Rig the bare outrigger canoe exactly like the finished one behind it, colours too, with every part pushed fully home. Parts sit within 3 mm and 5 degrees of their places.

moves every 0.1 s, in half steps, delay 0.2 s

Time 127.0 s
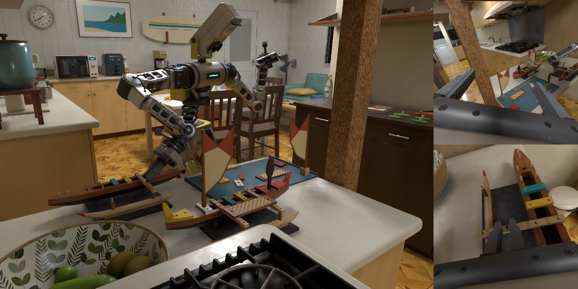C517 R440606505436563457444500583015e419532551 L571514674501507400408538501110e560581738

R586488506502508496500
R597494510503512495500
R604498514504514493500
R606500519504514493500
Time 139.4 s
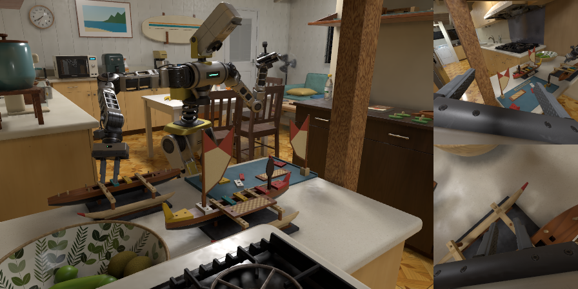C517 R414602486504582443400500494030e388533581 L571514674501507400408538501110e560581738

R599490497496502500500
R607492500e530508457
R609494505496502500500
R610496512494502499500
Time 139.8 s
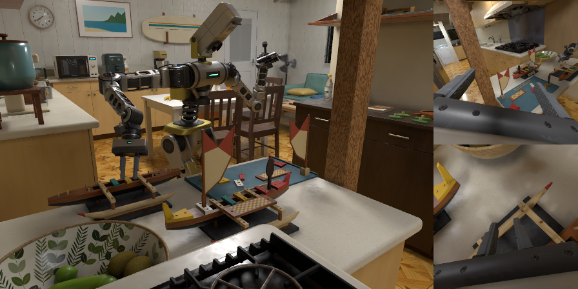C517 R433599485504581441400500494030e391532575 L571514674501507400408538501110e560581738

R609498518493500501500
R607498525493500501500
R606498531494502499500
R603498536494502499500
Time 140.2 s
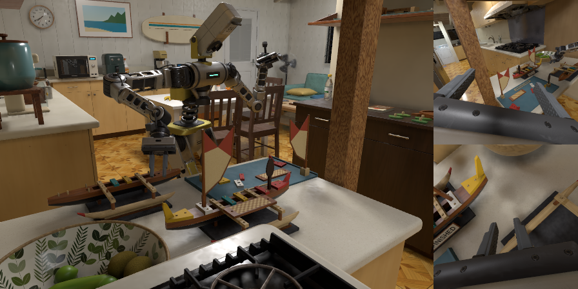C517 R457598488503578437400500495030e400533565 L571514674501507400408538501110e560581738

R601498544492502498500
R597500551492502498500
R594500554493502501500
R591500559493502501500
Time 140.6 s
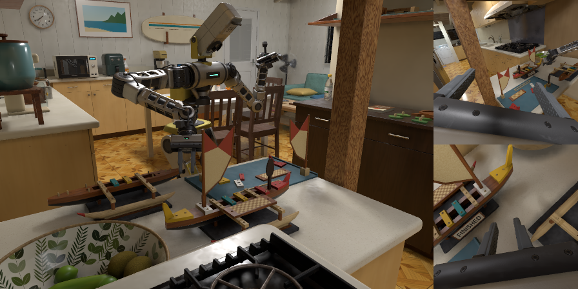C517 R479598497503574433400500496030e412531555 L571514674501507400408538501110e560581738

R589502567494502499500e586498463
R584502571494502499500e594496470
R578500575493502501500e598498476
R571504582493500501500e600506484
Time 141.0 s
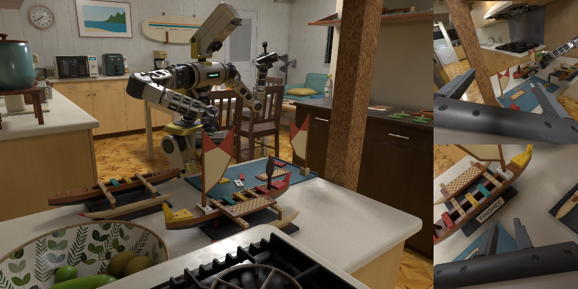C517 R499598510502570429400500498030e429531547 L571514674501507400408538501110e560581738

R567506587493500501500e605508491
R562508591494502499500
R556510593494502499500
R548516595496502500500
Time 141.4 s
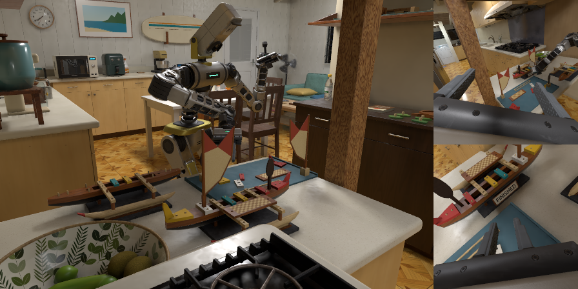C517 R514598528501566425400500499030e451531543 L571514674501507400408538501110e560581738

R544524595496502500500
R537536586496500500500
R528546574496500500500
R518552551
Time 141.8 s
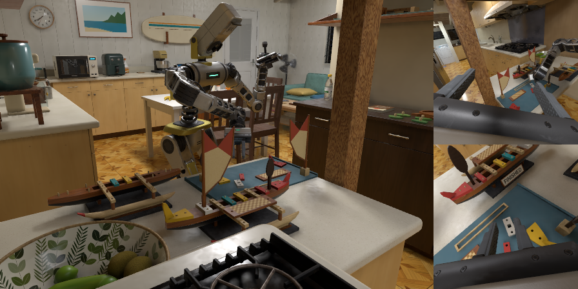C517 R524602547500563423400500500030e474538546 L571514674501507400408538501110e560581738

R511550529
R505542512e519520515
R501530503
R500516500500500500500
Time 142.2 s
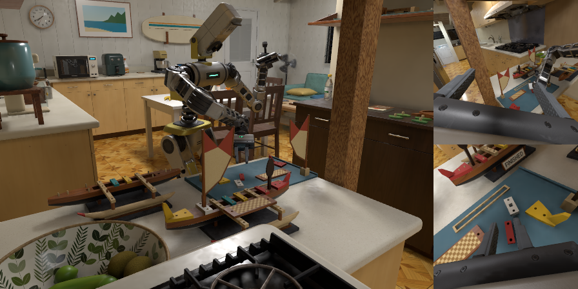C517 R528613559500562421400500500030e486547553 L571514674501507400408538501110e560581738

hold
hold
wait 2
R500512496
R501526489
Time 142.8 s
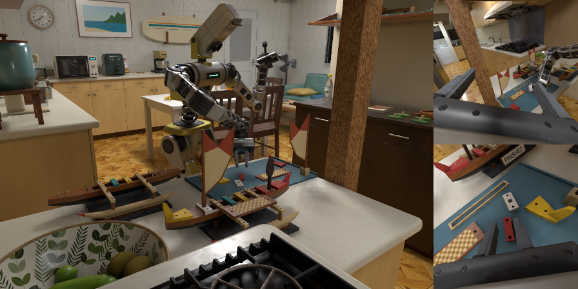C517 R528616559500562421400500500030e487549554 L571514674501507400408538501110e560581738

R501534487499498502500
R500534488
R500530491
R499522493
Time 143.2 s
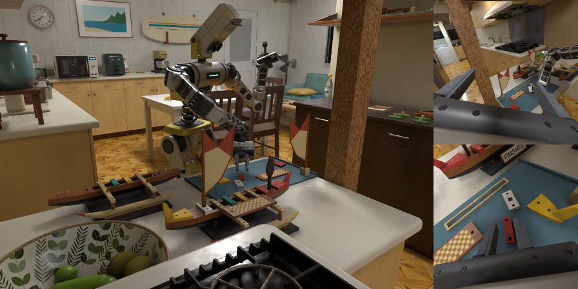C517 R529621557500561421400500500030e487551554 L571514674501507400408538501110e560581738

R500514496
R499508497
hold
hold
